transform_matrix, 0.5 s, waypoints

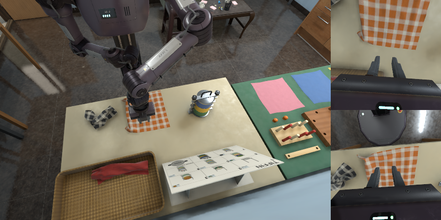R 233 22 141, 0 0 -100, 0 100 0, 30. L 472 21 142, 0 0 -100, 0 100 0, 30. Base. Camera 838 35 844, -49 13 -86, 24 97 1
right matrix: -1.000 -0.003 0.003 0.233 -0.003 1.000 -0.003 0.022 -0.003 -0.003 -1.000 0.141; gripper: 0.030
left matrix: -1.000 0.005 -0.004 0.472 0.005 1.000 0.003 0.021 0.004 0.003 -1.000 0.142; gripper: 0.030
base: 0.000 0.000 0.000

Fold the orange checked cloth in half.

right matrix: -1.000 0.017 0.004 0.228 0.017 1.000 0.000 0.026 -0.004 0.000 -1.000 0.060
left matrix: -1.000 0.021 0.002 0.463 0.021 1.000 0.005 0.021 -0.002 0.005 -1.000 0.059
